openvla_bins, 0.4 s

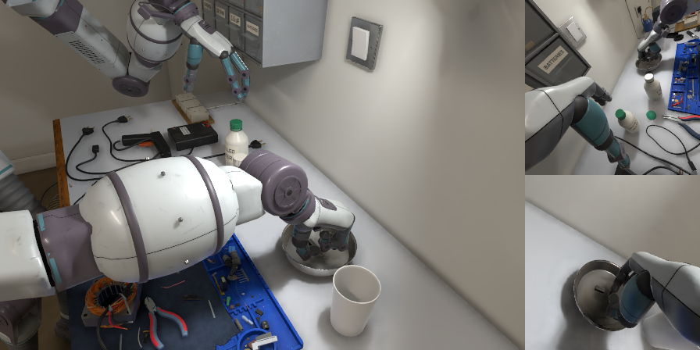R 115 156 721, 0 82 57, 94 -21 29, 0, tips 24 46 133, 28 70 136, 9 55 81. L -120 -213 910, -2 82 57, -95 -19 24, 119, tips 21 14 152, 30 -130 154, 6 -130 154. Camera 560, 2 -82 -57

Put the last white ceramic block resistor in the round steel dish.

128 131 130 128 128 128 0 128 128 128 128 128 128 128 128 128 128 128 128 128 128 128 255 128 128 128 128 128 128 128 128 128
